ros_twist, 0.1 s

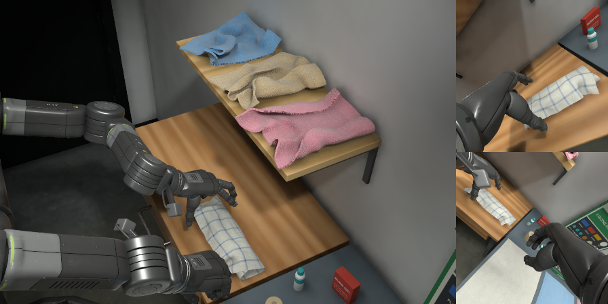R 384 -395 968, 0 0 -100, 98 18 0, 20, tips 15 29 124, 24 64 125, 6 65 125, -10 40 66, -21 39 60. L 515 -143 862, 18 0 -98, -98 1 -18, 96, tips 15 12 123, 24 -104 125, 6 -107 125, -10 -40 66, -21 -39 59. Base. Camera 207 -861 1771, 32 66 -68, 89 -45 -1

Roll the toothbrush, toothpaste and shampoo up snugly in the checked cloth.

right_twist: {linear: {x: 0.000, y: 0.000, z: 0.000}, angular: {x: 0.00, y: 0.00, z: 0.00}}
right_gripper: {position: 0.020}
right_thumb: {thumb_x: 0.000, thumb_y: 0.000, thumb_z: 0.000}
right_index: {index_x: 0.000, index_y: 0.000, index_z: 0.000}
right_middle: {middle_x: 0.000, middle_y: 0.000, middle_z: 0.000}
right_ring: {ring_x: 0.000, ring_y: 0.000, ring_z: 0.000}
right_little: {little_x: 0.000, little_y: 0.000, little_z: 0.000}
left_twist: {linear: {x: 0.040, y: -0.061, z: 0.003}, angular: {x: 0.00, y: 0.31, z: 0.01}}
left_gripper: {position: 0.096}
left_thumb: {thumb_x: 0.000, thumb_y: 0.000, thumb_z: 0.000}
left_index: {index_x: 0.000, index_y: 0.000, index_z: 0.000}
left_middle: {middle_x: 0.000, middle_y: 0.000, middle_z: 0.000}
left_ring: {ring_x: 0.000, ring_y: 0.000, ring_z: 0.000}
left_little: {little_x: 0.000, little_y: 0.000, little_z: 0.000}
cmd_vel: {linear: {x: 0.000, y: 0.000}, angular: {z: 0.00}}
